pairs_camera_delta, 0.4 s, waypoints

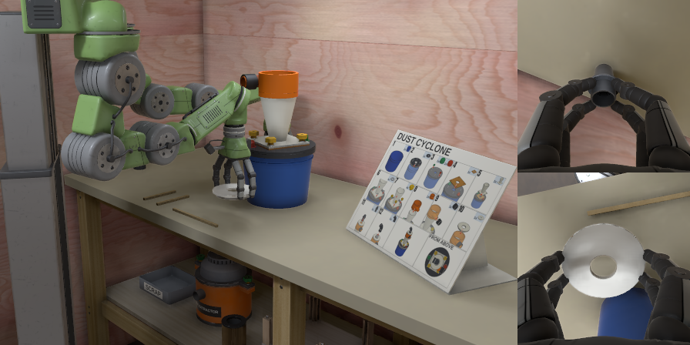R -69 44 1733, -1 96 27, -58 -22 78, 104, tips 19 -60 147, 18 60 147, -18 59 147, -18 -60 147. L 71 -70 2215, 7 88 47, -96 -8 28, 20, tips 19 17 147, 18 -18 146, -18 -18 146, -18 19 146. Base. Camera 594, 0 -96 -27

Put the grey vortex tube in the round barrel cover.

R: position x=-1 y=+0 z=+0 rotation rx=+0.0 ry=-0.2 rz=-0.3 grip=-14 thumb thumb_x=-1 thumb_y=+29 thumb_z=+0 index index_x=+2 index_y=-46 index_z=-3 middle middle_x=+2 middle_y=-45 middle_z=-4 ring ring_x=+2 ring_y=+49 ring_z=-4 | L: position x=+0 y=-2 z=+0 rotation rx=+0.2 ry=+0.4 rz=+0.5 grip=-18 thumb thumb_x=+0 thumb_y=-11 thumb_z=-4 index index_x=+0 index_y=+14 index_z=-4 middle middle_x=+0 middle_y=+15 middle_z=-5 ring ring_x=+0 ring_y=-13 ring_z=-5 | base forward=+0 left=+0 turn_left=+0.0
